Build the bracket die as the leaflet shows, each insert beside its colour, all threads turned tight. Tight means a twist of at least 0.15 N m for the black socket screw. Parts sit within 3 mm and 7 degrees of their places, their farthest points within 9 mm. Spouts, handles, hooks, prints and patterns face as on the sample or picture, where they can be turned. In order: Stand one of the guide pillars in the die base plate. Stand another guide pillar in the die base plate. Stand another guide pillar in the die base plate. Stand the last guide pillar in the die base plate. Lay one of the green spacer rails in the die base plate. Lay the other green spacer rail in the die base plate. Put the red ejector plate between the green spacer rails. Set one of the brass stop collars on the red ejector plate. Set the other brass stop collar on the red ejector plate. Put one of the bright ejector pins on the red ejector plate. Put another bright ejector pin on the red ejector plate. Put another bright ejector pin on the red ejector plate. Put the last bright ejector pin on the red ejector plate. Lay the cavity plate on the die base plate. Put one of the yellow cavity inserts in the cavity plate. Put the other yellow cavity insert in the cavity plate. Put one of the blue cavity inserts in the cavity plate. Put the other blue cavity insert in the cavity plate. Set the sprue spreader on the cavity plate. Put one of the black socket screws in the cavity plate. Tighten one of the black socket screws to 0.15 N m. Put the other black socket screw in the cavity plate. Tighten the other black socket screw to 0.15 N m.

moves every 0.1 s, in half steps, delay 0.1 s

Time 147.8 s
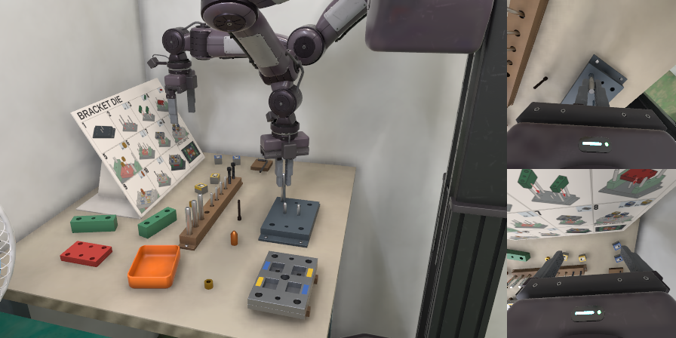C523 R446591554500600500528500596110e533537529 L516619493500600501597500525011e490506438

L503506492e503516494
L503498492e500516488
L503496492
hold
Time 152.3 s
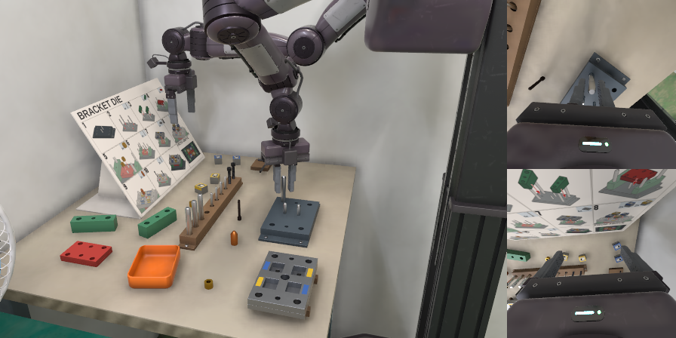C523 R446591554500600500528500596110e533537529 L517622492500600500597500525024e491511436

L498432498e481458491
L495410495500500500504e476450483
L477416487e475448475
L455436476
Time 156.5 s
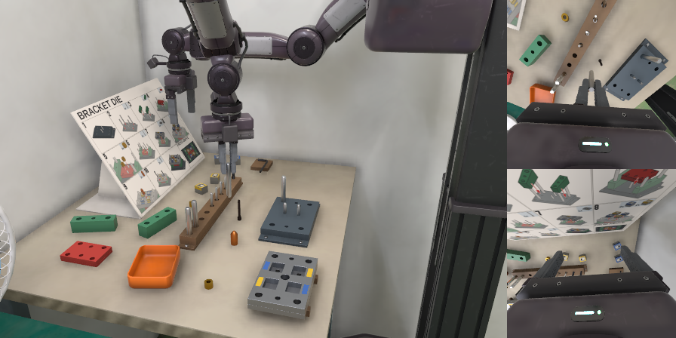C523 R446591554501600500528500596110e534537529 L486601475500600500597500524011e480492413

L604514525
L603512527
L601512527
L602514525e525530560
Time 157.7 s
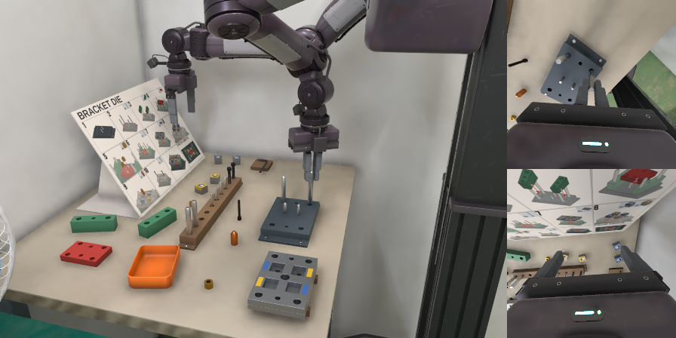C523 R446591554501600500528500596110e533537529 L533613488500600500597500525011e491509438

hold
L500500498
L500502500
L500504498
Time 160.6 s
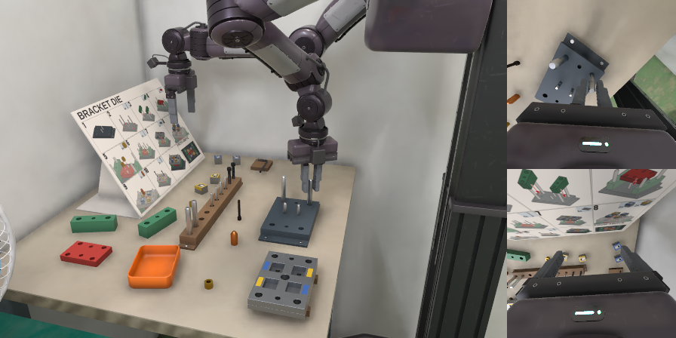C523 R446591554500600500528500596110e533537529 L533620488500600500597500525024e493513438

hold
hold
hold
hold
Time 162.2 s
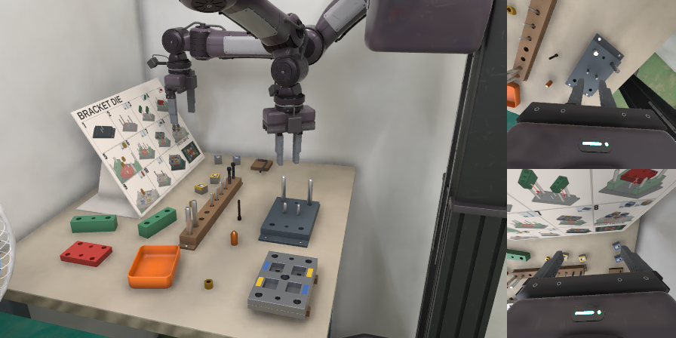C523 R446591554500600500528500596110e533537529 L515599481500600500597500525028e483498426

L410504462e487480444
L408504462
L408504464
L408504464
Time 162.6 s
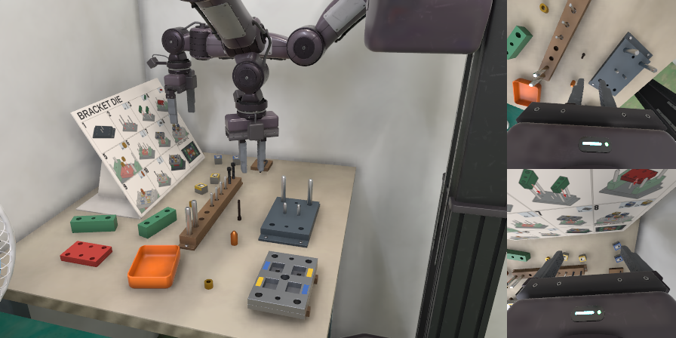C523 R446591554500600500528500596110e534537529 L494600473500600500597500525028e480493412

L410504464
L410506464e499490478
L416510467e500492486
L425516470
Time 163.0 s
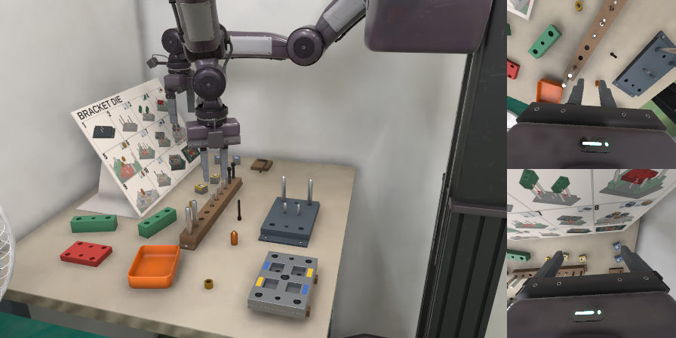C523 R446591554500600500528500596110e534537529 L474602465500600500597500525028e479491404

L452522480
L479524489
L494516497
hold
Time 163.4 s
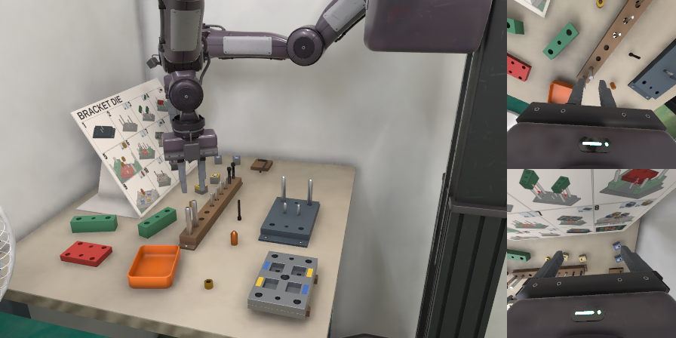C523 R446591554501600500528500596110e534537529 L464607461500600500597500525028e480492403

hold
hold
hold
L502510498
L504522499
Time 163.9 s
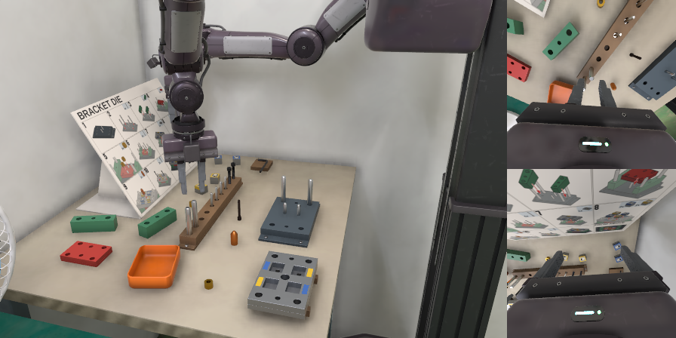C523 R446591554501600500528500596110e534537529 L464607461500600500597500525028e480493403

L504532499
L502538500
L502534500
L502526498500502500472
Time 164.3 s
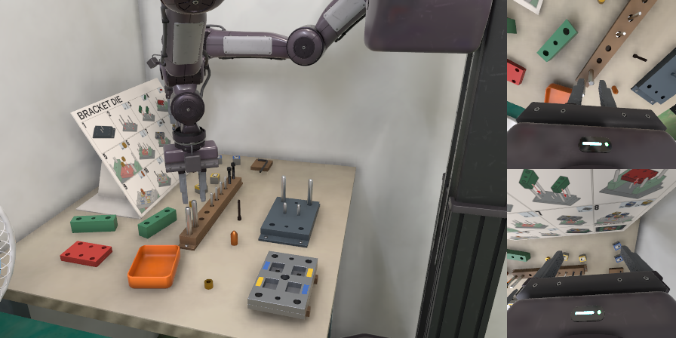C523 R446591554501600500528500596110e534537529 L465614461500600500597500525028e480497405

L502516498
L502508498
hold
hold
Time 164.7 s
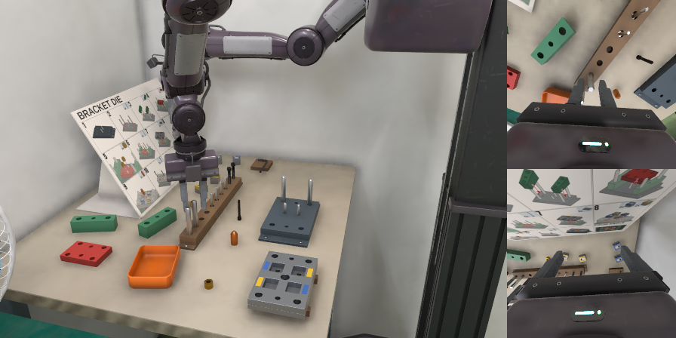C523 R446591554501600500528500596110e534537529 L465618461500600500597500524028e481500406

hold
hold
hold
hold
L502482500
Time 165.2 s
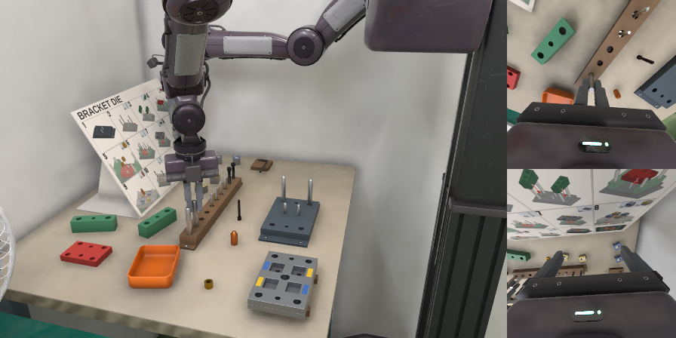C523 R446591554501600500528500596110e534537529 L465618461500600500597500524011e481500406

L504460501e495474495
L510434499e494458485
L518420498e495454477
L540440499e496468483
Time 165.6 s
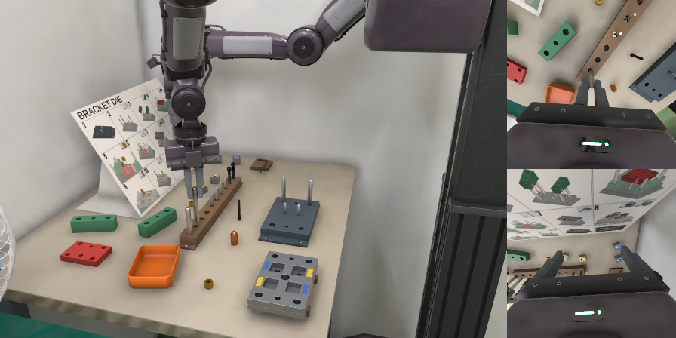C523 R446591554501600500528500596110e534537529 L466608461500600500597500524011e480495404

L566474503e499492496
L586498505e500506498
L600510505500498500500e501516506
L606518504e502526514
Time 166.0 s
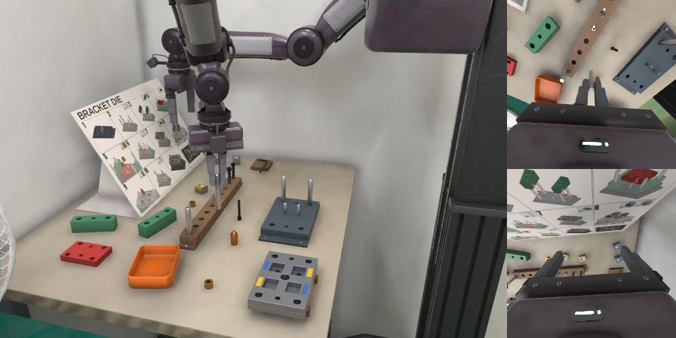C523 R446591554501600500528500596110e534537529 L481603462500600500597500524011e479491401

L604518505e503528523
L600522505e505532527
L586524505e507534527
L556528503e506530519
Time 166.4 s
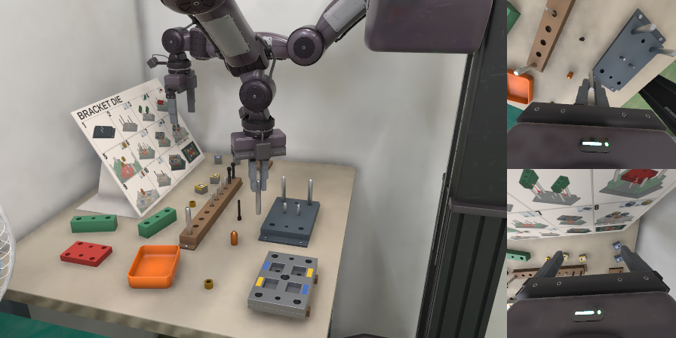C523 R446591554501600500528500596110e534537529 L503608463500600500597500525011e480497405

L526530501e504522513
L510518499
hold
hold
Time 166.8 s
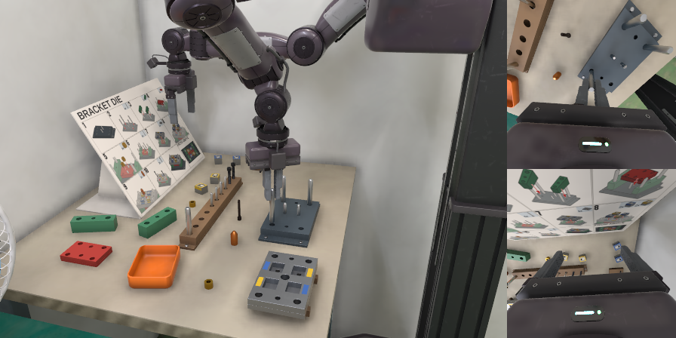C523 R446591554501600500528500596110e533537529 L508613464500600500597500525011e481502408

L502500498
hold
hold
L502502500
L502504498
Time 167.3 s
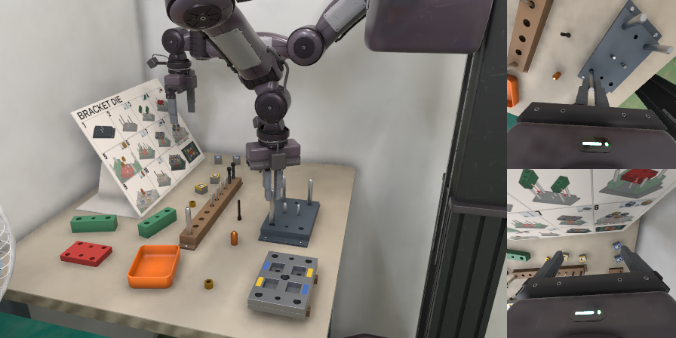C523 R446591554501600500528500596110e533537529 L508613464500600500597500525011e481502408

L502506498
L502508498
L502510500
L502514500
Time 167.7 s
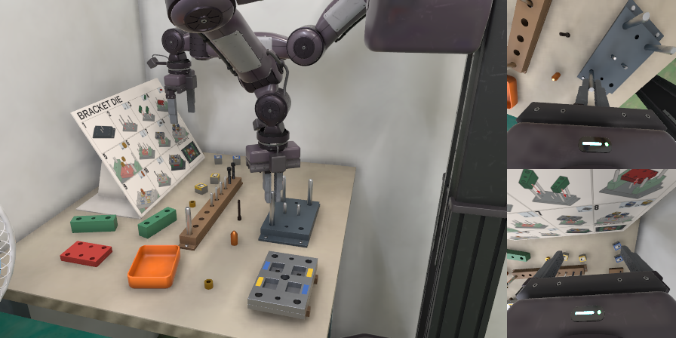C523 R446591554501600500528500596110e533537529 L508615464500600500597500525011e482503409

L502522498
L502530498
L502534496
L503534494
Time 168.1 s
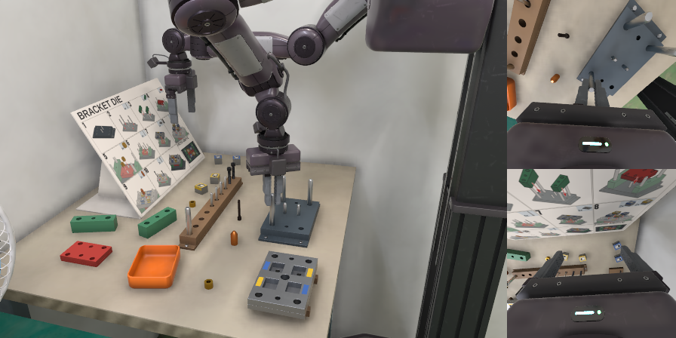C523 R446591554500600500528500596110e533537529 L508617464499600500597501525011e482505409

L503532494
hold
hold
L503508492
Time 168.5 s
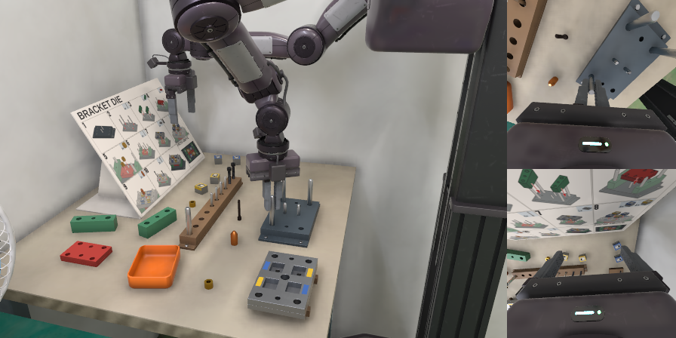C523 R446591554500600500528500596110e533537529 L508620465500600500597500525011e483507410

L503500492
L503498492
hold
hold
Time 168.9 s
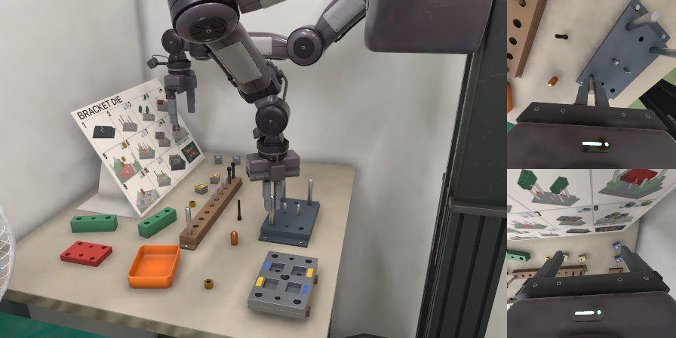C523 R446591554501600500528500596110e533537529 L508620465500600501597500525011e483507409

hold
L503506492
L503516492
L503526492
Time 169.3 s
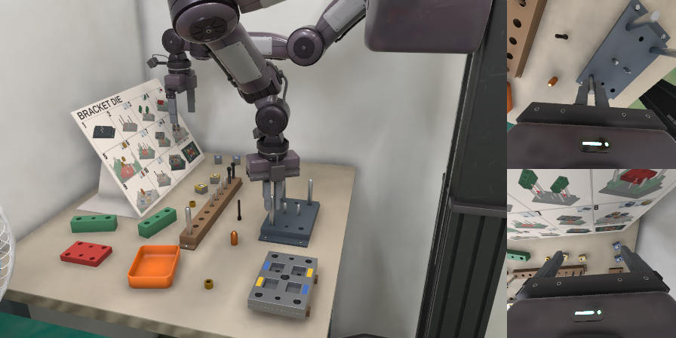C523 R446591554500600500528500596110e534537529 L508620465500600501597500525011e483507409

L503534492
L503532492
L503522492
L503510492e499500504
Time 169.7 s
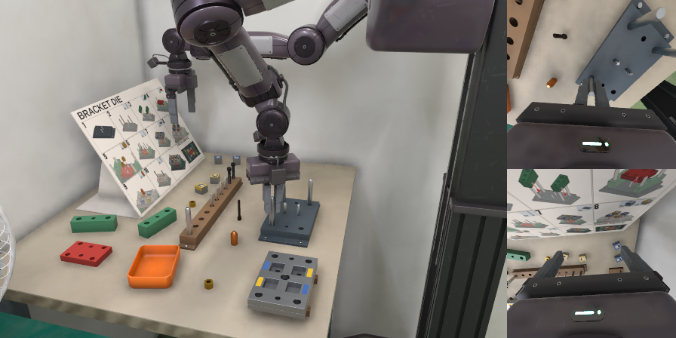C523 R446591554500600500528500596110e533536529 L508622465499600500597500525011e483508410

L503500492
hold
L503498494
hold
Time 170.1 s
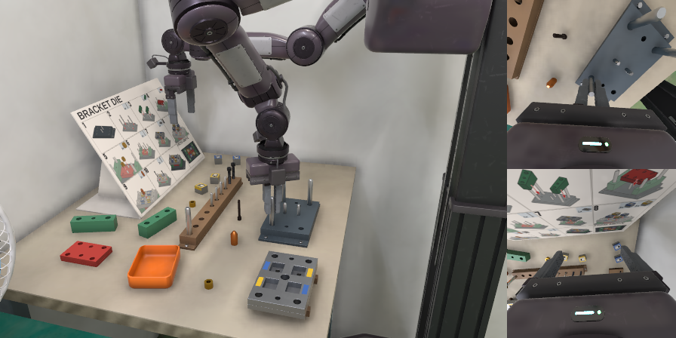C523 R446591554501600500528500596110e533537529 L508622465500600501597500525011e483508410

hold
L503498490
L504498488500500500513
hold
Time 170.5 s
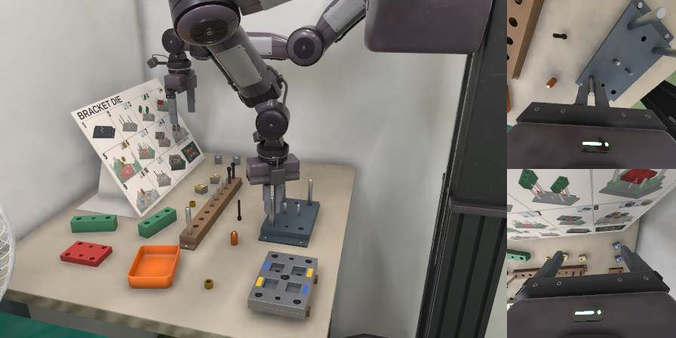C523 R446591554500600500528500596110e534537529 L508622464500600501597500525011e483508410

L504498488
hold
L502498498498500500500
L502500500
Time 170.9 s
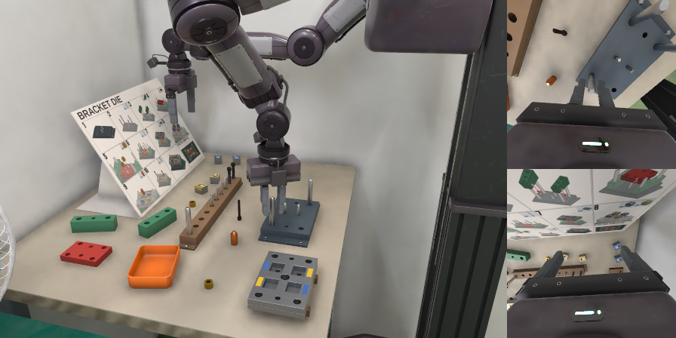C523 R446591554500600500528500596110e534537529 L509622463500600501597500525024e483507408

hold
hold
hold
L502496498
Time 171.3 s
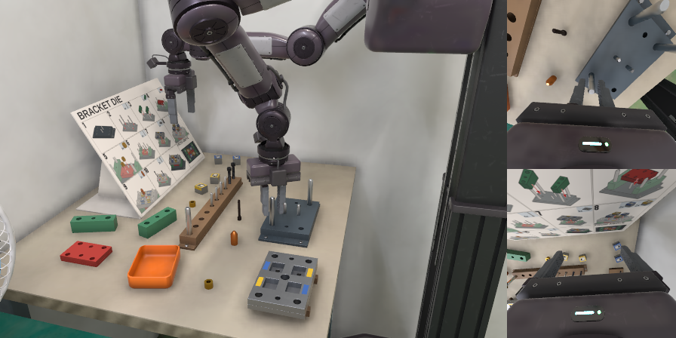C523 R446591554501600500528500596110e533537529 L509622463500600500597500525024e483508409

L502494498
L500482500
L500466500
L502438498
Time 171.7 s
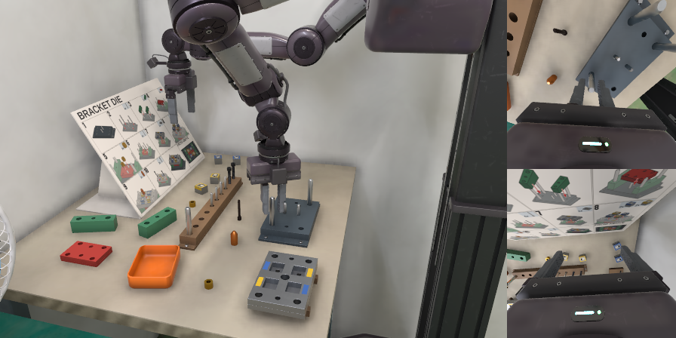C523 R446591554501600500528500596110e533537529 L509620463500600500597500525024e482507408

L499418496500500500504e488448486
L485418494
L467432492
L441462486
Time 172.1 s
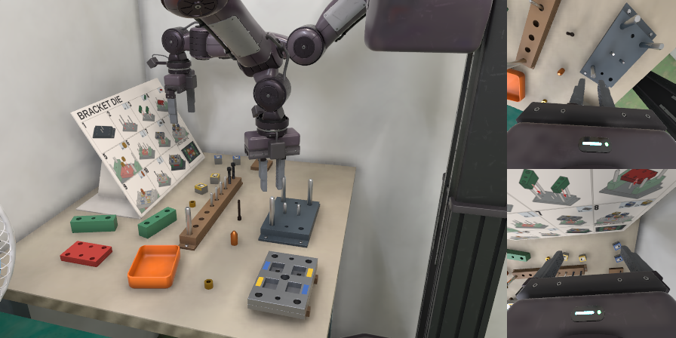C523 R446591554500600500528500596110e533537529 L507604463500600501597500525024e480497405

L420488482
L408502478
L404504478e501482480
L404506480
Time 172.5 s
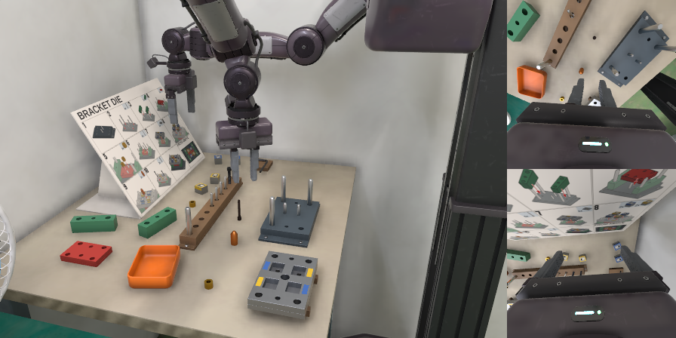C523 R446591554501600500528500596110e533537529 L490600459500600500597500525028e480491397

L406506480
L414510481
L426516482
L453524490
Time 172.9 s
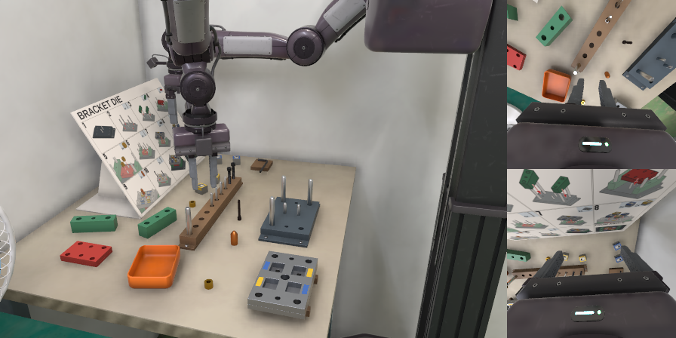C523 R446591554500600500528500596110e534537529 L469602455500600501597500525028e480489394

L480526495
L496516498
hold
hold
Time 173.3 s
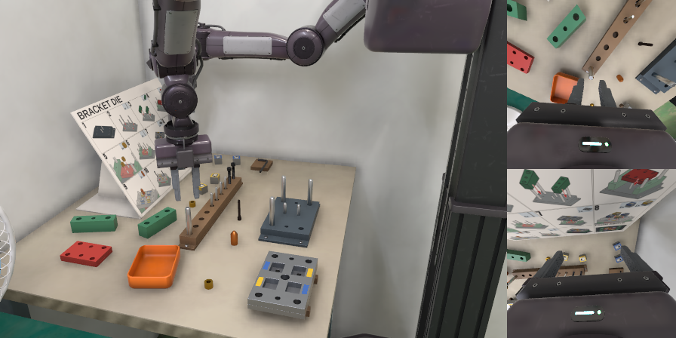C523 R446591554501600500528500596110e534537529 L462607453500600500597500525028e480492395

hold
hold
L502500502
hold
hold
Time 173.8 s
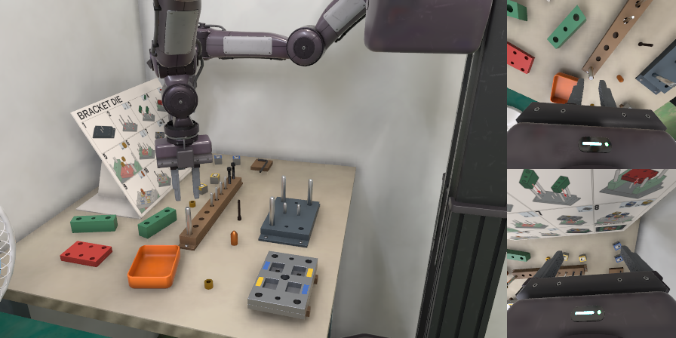C523 R446591554501600500528500596110e534537529 L462607453500600500597500525028e480492396

hold
L502510498
L502522498e500510516
L502534498498502500500
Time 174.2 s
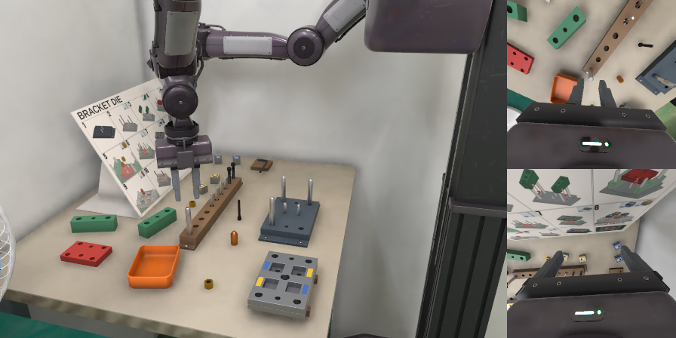C523 R446591554500600500528500596110e534537529 L462608453500600500597500525028e480493396

L500538498
L502534500
L502526500502500502472
L504516501
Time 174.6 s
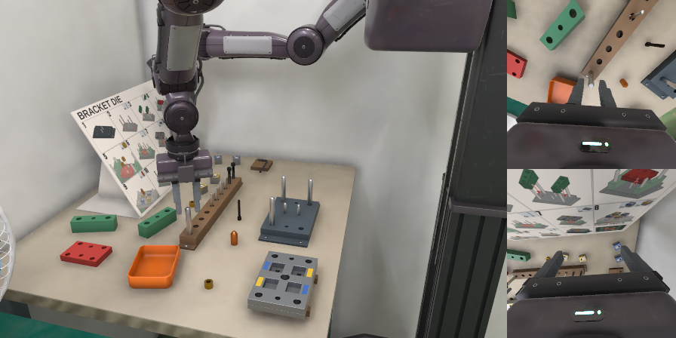C523 R446591554501600500528500596110e534536529 L462616453500600499597500524028e480497400

L502506498
hold
hold
hold
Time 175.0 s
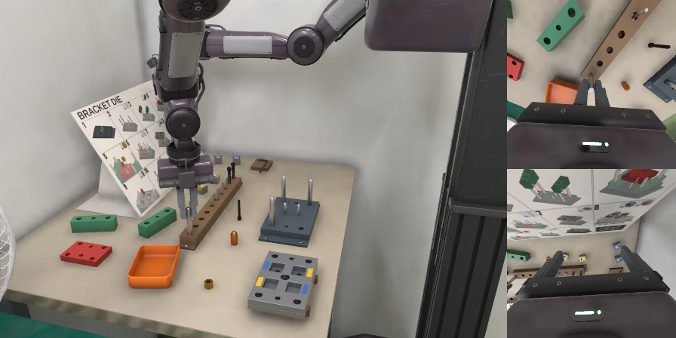C523 R446591554501600500528500596110e534536529 L462618453499600500597501524011e481499400

L502482498
L504462499
L516438500
L534426502e496460481
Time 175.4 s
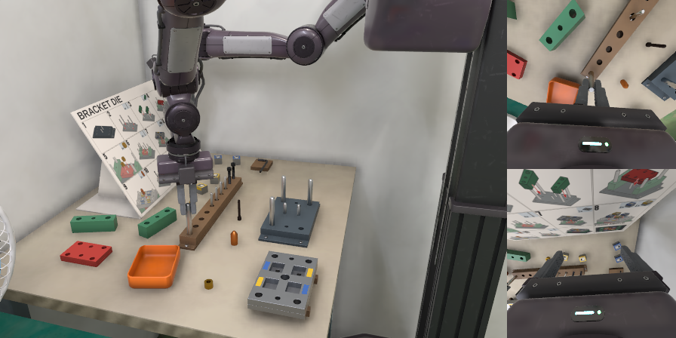C523 R446591554501600500528500596110e534536529 L462614453499600500597501524011e481496398

L562446506e497470490
L588478507e499492496
L602498509e500508502
L606504510e501518510
